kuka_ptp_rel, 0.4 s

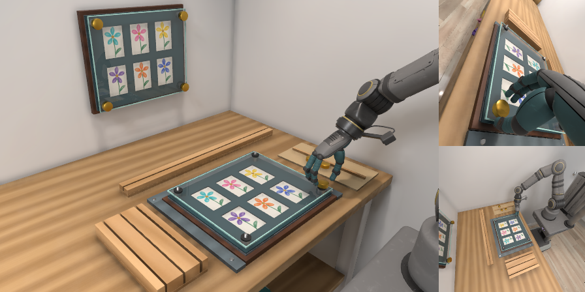R joints 94 26 63 123 18 49 -107, 366 -98 61, 0 -1 -100, 46 89 -1, 35, tips 12 15 104, 20 63 105, 5 62 105. Torso joints 532. Base. Camera 12 585 511, 64 -62 -45, -68 -73 2

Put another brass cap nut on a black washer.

PTP_REL {A1 -6.26, A2 3.77, A3 -7.46, A4 -8.74, A5 -1.09, A6 -3.40, A7 10.35}
SET_thumb({thumb_x 0.8, thumb_y 1.6, thumb_z 0.0})
